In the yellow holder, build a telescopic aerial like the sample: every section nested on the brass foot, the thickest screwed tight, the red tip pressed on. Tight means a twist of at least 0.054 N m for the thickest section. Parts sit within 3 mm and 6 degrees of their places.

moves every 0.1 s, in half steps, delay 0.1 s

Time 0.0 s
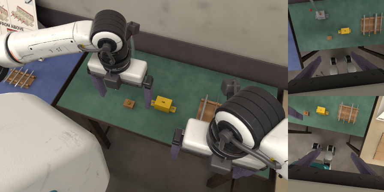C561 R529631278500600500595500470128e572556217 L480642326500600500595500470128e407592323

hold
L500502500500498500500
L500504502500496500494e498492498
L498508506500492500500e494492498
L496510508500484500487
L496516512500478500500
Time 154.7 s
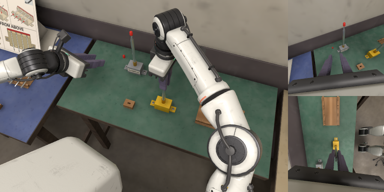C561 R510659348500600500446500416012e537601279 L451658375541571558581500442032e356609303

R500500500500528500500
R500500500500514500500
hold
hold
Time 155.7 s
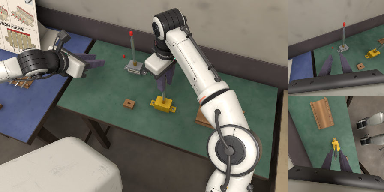C561 R510659348500600500430500428026e537601278 L451658376541571558581500442032e356609303

R500500500500496500500
R500500500500484500500
R500500500500470500500
R500500500500440500500e500500500
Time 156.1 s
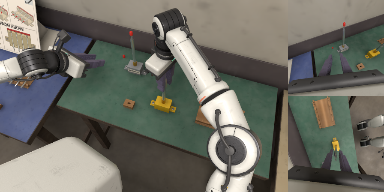C561 R510659348500600500437500423026e537601279 L451658376541571558581500442032e356609303

R500500500500414500500
R500500500500404500500
R502500500500402500500
R502500498500402500500e504502504
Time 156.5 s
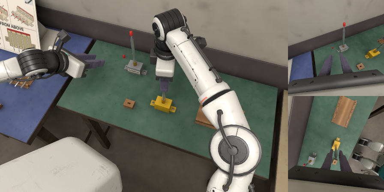C561 R510659348500600500496500400026e538603279 L451658376541571558581500442032e356609303

R500502498498402500500
R500500500500402500500
R500500500500400500500
R500500500500400500500e500504502
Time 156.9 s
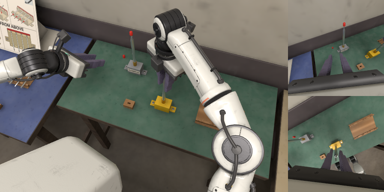C561 R510659348500600500566500425026e539604280 L451658376541571558581500442032e356609303

R500500500500402500500
R500498500500402500500
R500500500500402500500
R500500500500402498500e498504502
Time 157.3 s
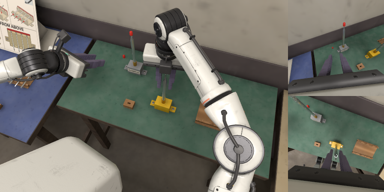C561 R510659348500600500600500492026e540606280 L451658375541571558581500442032e356609303

R500500500500402498500
R500498500500402500500
R500502500500402500500e502504502
R500502500500402500500
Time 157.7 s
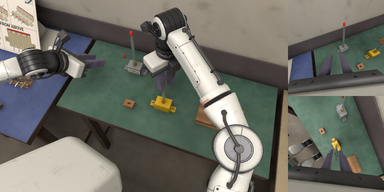C561 R510659348500600500578500562026e540608281 L451658376541571558581500442032e356609303

R498500500500400500500
R500500500500400500500e500504500
R500500500500402500500
R500498500500402500500
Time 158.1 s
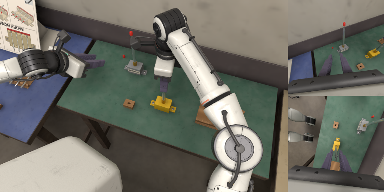C561 R510659347500600500513500599026e540609281 L451658376541571558581500442032e356609303

R500500500500402500500
R500500500500402500500e502500500
R500500500500402500500
R500500500500402500500
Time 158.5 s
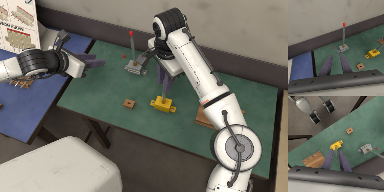C561 R510659348500600500441500581026e540610282 L451658376541571558581500442032e356609303

R500502500500400500500
R500500500500400500500e500502500
R500498500500406500500
R500498502500430500500
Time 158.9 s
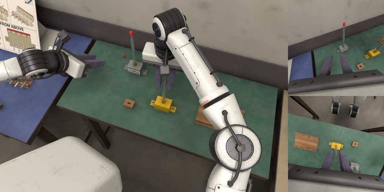C561 R510659348500600500402500518026e540611282 L451658375541571558581500442032e356609303

R500500502500458502500
R500500500500480502500
hold
hold
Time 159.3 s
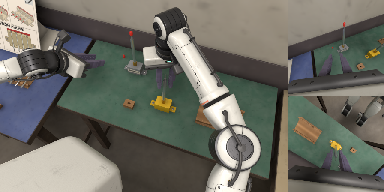C561 R510659348499600500401499489026e540612282 L451658376541571558581500442032e356609303

R500502500500500500496
hold
R502500500
hold
R500500500500502500496
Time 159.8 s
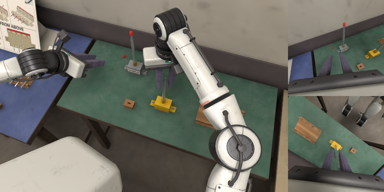C561 R510659348499600500401499489022e541612282 L451658376541571558581500442032e356609303

hold
R500500500500500498496
hold
R500500500500500500497
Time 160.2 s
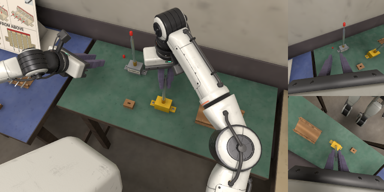C561 R510659348500600500401500490014e541612282 L451658376541571558581500442032e356609303

hold
R500500500500500500497
hold
R500500500500502500500
R500500500500510500500
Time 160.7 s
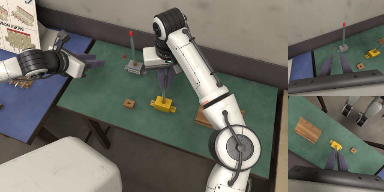C561 R510659348500600500401500490012e540612282 L451658376541571558581500442032e356609303

R500500500500520500500
R500500500500540500500e500492498
R500500500500560500500
R500500500500576500500
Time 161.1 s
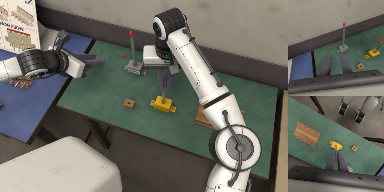C561 R510659348500600500400500508012e540611282 L451658376541571558581500442032e356609303

R500500502500586500500
R500500500500590500500e498492498
R500500500500590500500
R500500500500590498500
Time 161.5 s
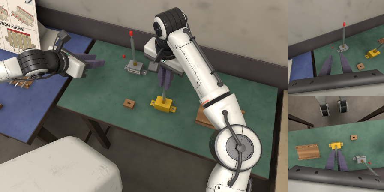C561 R510659348499600500424500565012e540610282 L451658375541571558581500442032e356609303

R500500500500592498500
R500500498500592500500e502490496
R500500500500588500500
R500500500500580500500
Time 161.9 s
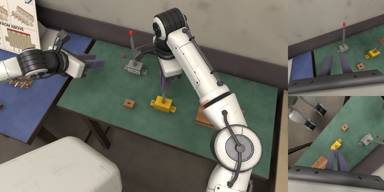C561 R510659348500600500484500599012e541609281 L451658376541571558581500442032e356609303

R500500500500568500500
R500500500500548500500
R500500500500530500500
R500500500500514500500
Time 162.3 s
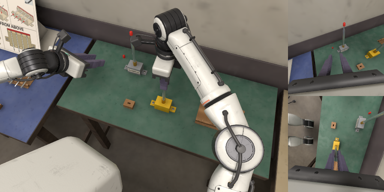C561 R510659348500600501535499594012e541609281 L451658376541571558581500442032e356609303

hold
hold
R500498500498520500500
R500498500498538500500
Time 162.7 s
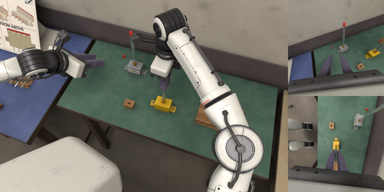C561 R510659348500600501541499591012e541609281 L451658376541571558581500442032e356609303

R500498500500544500500e500490494
R500498500500542500500
R500498500500526500500
hold
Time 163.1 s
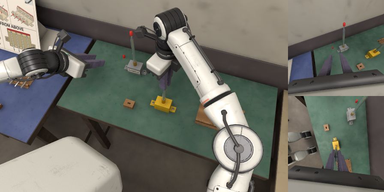C561 R510659348500600500567500574012e540608281 L451658375541571558581500442032e356609303

hold
R500500498500520500500
R500500498500538500500
R500500500500544500500
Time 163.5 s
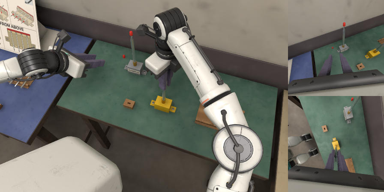C561 R510659348500600500574500567012e540608281 L451658376541571558581500442032e356609303

R500500500500542500500
R500500500500526500500
hold
hold
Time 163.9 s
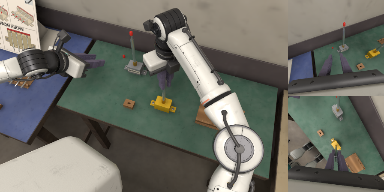C561 R510659348500600501590499544012e540607281 L451658376541571558581500442032e356609303

R498500500500520500500
R498500500500538500500
R500500498500544500500e498492498
R500498498500542500500
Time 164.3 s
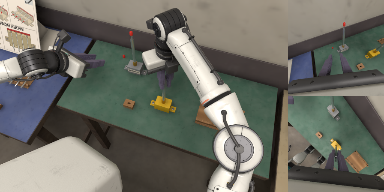C561 R510659348501600501595499530013e540607281 L451658376541571558581500442032e356609303

R500498498500526502500
hold
hold
R500500500498500500500
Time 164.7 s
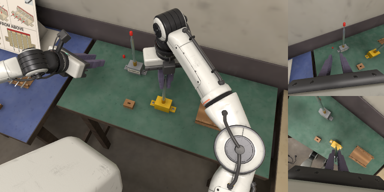C561 R510659348500600501599500510012e540606280 L451658376541571558581500442032e356609303

hold
hold
hold
hold
R500502500
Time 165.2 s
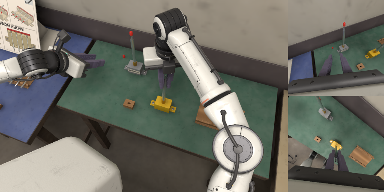C561 R510659348500600500599500510012e540607280 L451658376541571558581500442032e356609303

R500504498
R500506498
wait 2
R500508500
R500510500
R500514500
